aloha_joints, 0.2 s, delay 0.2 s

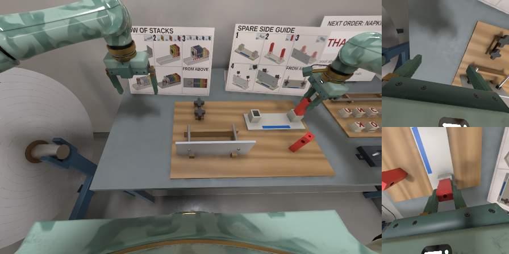R joints 93 63 -96 75 121 -97 -48, 508 -477 977, 0 1 -100, 100 -1 0, 32. L joints 101 33 -92 89 130 -111 92, 517 167 1058, -1 1 -100, -1 -100 -1, 110. Torso joints 360. Base. Camera 130 -3 1385, 57 -2 -82, -3 -100 0
[1.762, 0.579, -1.614, 1.561, 2.272, -1.937, 1.604, 1.00, 1.622, 1.107, -1.673, 1.314, 2.109, -1.701, -0.832, 0.29, 0.360, 0.000, 0.000, 0.000]

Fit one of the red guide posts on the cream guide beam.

[1.762, 0.579, -1.614, 1.562, 2.272, -1.937, 1.605, 1.00, 1.595, 1.102, -1.672, 1.305, 2.091, -1.671, -0.848, 0.24, 0.360, 0.000, 0.000, 0.000]
